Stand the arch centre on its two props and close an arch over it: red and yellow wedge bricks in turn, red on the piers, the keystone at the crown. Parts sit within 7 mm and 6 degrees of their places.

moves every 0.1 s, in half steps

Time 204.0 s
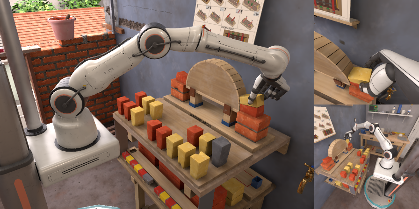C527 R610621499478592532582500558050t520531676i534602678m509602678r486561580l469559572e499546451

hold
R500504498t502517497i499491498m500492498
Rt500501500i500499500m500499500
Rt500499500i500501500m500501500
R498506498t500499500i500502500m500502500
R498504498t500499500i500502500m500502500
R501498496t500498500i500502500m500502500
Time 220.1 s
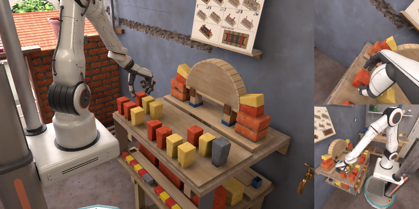C527 R478649572500600500582500558068t522522677i533610679m509611678r486557593l470556584e434511479

R500532498t500512500i500487500m500487500
R501518496t499511500i500494500m500494500
Rt500499500i500498499m500499499
Rt501514497i499493498m500494497r500500498l500500498
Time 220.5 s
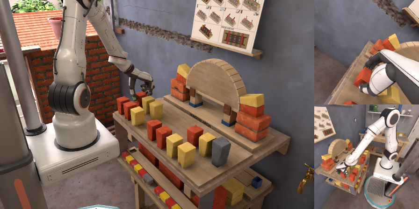C527 R478653572501600500582499558053t521529677i534603679m509603679r486557593l470556584e435512482

Rt503528493i499485496m499486495r500500496l500500496
R500502498t504539489i498479495m499481494r500500496l501500496
Rr500500496l501501496
R502498500t504539489i498479495m499481494r500500496l501501496
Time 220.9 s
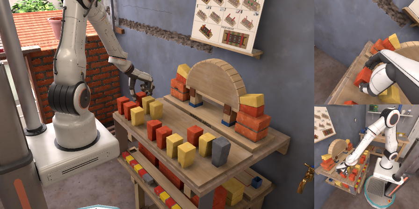C527 R478653572501600500582499557050t521530676i534601678m509602677r486557589l470556580e435512482

R502482500r500501496
R505462505499502496500r500501496l500501497
R515442515496502489500t504538489r499501496l500501497
R524430525491502486500t503537490i498481496m500483495r499501496l500501497
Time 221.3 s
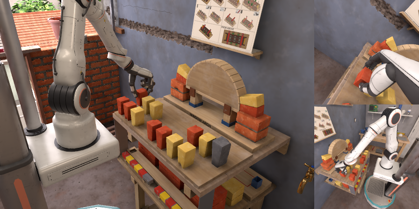C527 R479646574504600499582497557050t522530677i534601678m509601677r486558584l470557576e433511479

R535428531485502481500t503535490m500484495l500501497
R544428535482502478500i498482496r500502498l500501498
R548434534480502478500t503533491m499485495r500502498l500501498
R553436533480502480500t503532492i498483496l500501499
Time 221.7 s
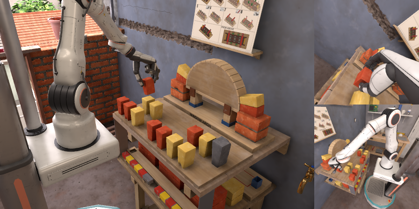C527 R489631580518597486583493556050t522530677i534601678m509601678r486560580l469559573e433512482

R555438529477502481500t503531492r499502499
R558440524477502483500t503530492i498484496m499486496
R559440522477502483500
R563438523475504481500
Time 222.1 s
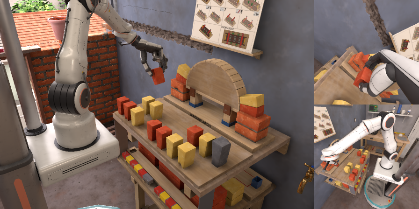C527 R501618585529590469583493556050t522530677i533601678m509601678r485561580l469560572e435517491

R565440521473504480500
R567440522473502480500t502531492i498483496
R569444522473500480500
R571452524471500480500
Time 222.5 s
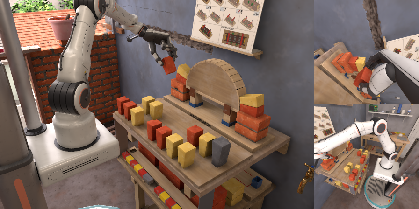C527 R516605589540578451583493555050t523530677i533601678m509601678r485561580l469560572e440525502

R570470526469500480500
R568486528469500480500
R560504526471498484500
R554516527472498486500
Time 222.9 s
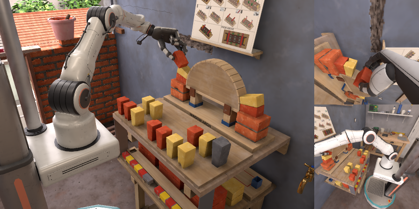C527 R531601595547560435583496556050t523530677i533601678m509601678r485561580l469560572e446541517

R547526522474498489500
R538532516479498492500
R525524507487496493500t501531492
R512516500
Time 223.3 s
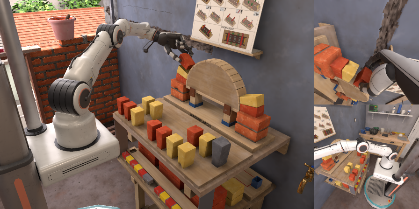C527 R540606598551546427582500557050t523530677i533601678m509601678r485561580l469560572e450559526

R505506497498498498500
R501502496
hold
hold
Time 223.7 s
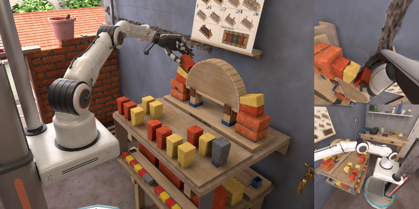C527 R540608598552545427582500558050t523530677i533601678m509601678r485561580l469560572e450559526

hold
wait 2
Rt500531492
R499498494
hold
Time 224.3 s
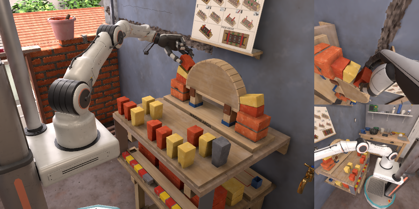C527 R540608598552545427582500558050t522530677i533601678m509601678r485561580l469560572e450559526

hold
hold
R501506494498500498500
R502516492
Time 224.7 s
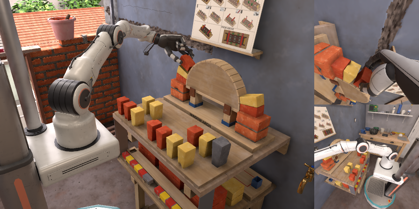C527 R540609598552544427582500558050t522530677i533601678m509601678r485561580l469560572e450559526

R502520490498500500500
R502514492498500500500
R501508494
R501504496
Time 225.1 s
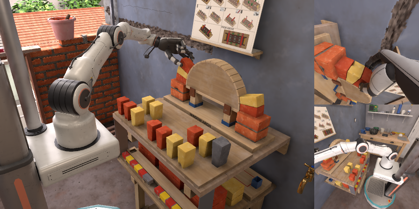C527 R541612597552543426582500558050t522530677i533601678m509601678r485561580l469560572e450559526

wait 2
R499500496t500523495i499488498m500489497
Rt500508499i500496499m500496499
Rt500499500i500501500m500501500
Rt500499500i500501500
Rt500499500i500502500m500502500
R498498498t500499500i500502500m500502500
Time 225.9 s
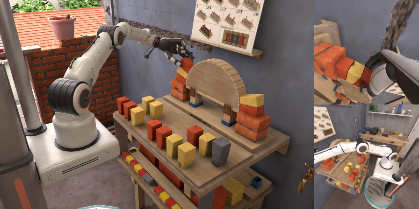C527 R541612597552543426582500558055t522527677i533603678m509603678r485561580l469560572e450559526

R490490510t500495500i500506500m500506500r500499502l500499502
R477482522502498500500t500492500i500508500m500508500r500500505
R464478527508494502500t500495500i500506500m500506500r500497508l501497507
R453480521512492502500r500499504l502496506
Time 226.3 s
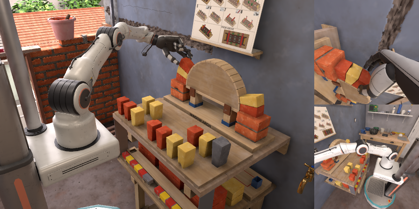C527 R536610601553545428581499559069t521521677i533611678m509611678r485560585l468558575e448560527

R438488506515494507500t500501500r501496506l501498507
R425500487515498509500r501497505l501500505
R414510471510504510500
R410520462506508509500r500500503l501500503
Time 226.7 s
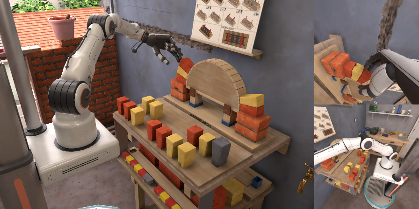C527 R521610601552554434579498561068t521522677i533611678m509611678r486556591l470556583e441547521

R409526455505508507500
R408528449503506507500r499501502
R411530447501504504500
R415532446
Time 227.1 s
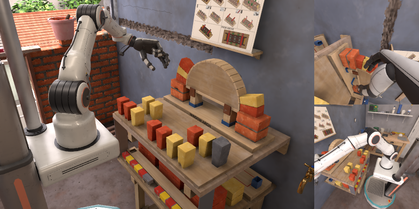C527 R501616591548558434581499558068t521522677i533611678m509611678r486557594l470556585e433536515

R414536442
R416534440499502504500
R418534439501502504500
R420534439
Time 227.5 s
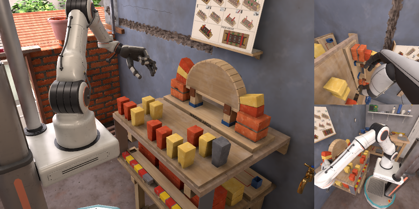C527 R483623579548559435581499558068t521522677i533611678m509611678r486557594l470556585e426529508

R420536439
R420536439500502502500
R422538440
R426538442
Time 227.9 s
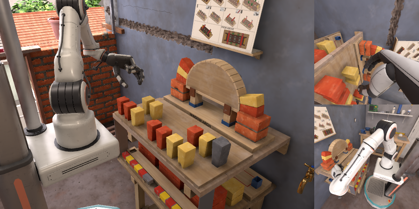C527 R465631566548560435581498558068t521522677i533611678m509611678r486557594l470556585e419525504

R436538451500502502500
R449534461
R468528475
R482520486499502504500
